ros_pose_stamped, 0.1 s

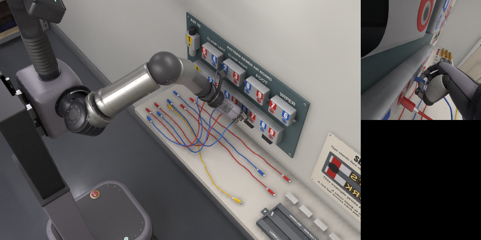R 560 -314 144, 51 -4 -86, 3 -100 7, 0, tips 12 34 87, 15 52 93, 5 38 52, -8 36 46. Base. Camera -143 -952 1269, 36 52 -77, 80 -60 -4
pose: {position: {x: 0.5603, y: -0.3141, z: 0.1439}, orientation: {x: 0.963, y: 0.021, z: 0.266, w: 0.029}}
gripper: {position: 0.0000}
thumb: {thumb_x: 0.0115, thumb_y: 0.0345, thumb_z: 0.0872}
index: {index_x: 0.0147, index_y: 0.0518, index_z: 0.0930}
middle: {middle_x: 0.0053, middle_y: 0.0377, middle_z: 0.0522}
ring: {ring_x: -0.0084, ring_y: 0.0361, ring_z: 0.0463}
base: {forward: 0.0000, left: 0.0000, turn_left: 0.000}

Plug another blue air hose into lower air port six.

pose: {position: {x: 0.5638, y: -0.3116, z: 0.1465}, orientation: {x: 0.962, y: 0.028, z: 0.270, w: 0.028}}
thumb: {thumb_x: 0.0185, thumb_y: 0.0546, thumb_z: 0.0704}
index: {index_x: 0.0226, index_y: 0.0225, index_z: 0.0680}
middle: {middle_x: 0.0053, middle_y: 0.0373, middle_z: 0.0525}
ring: {ring_x: -0.0084, ring_y: 0.0361, ring_z: 0.0462}
base: {forward: 0.0000, left: 0.0001, turn_left: 0.000}
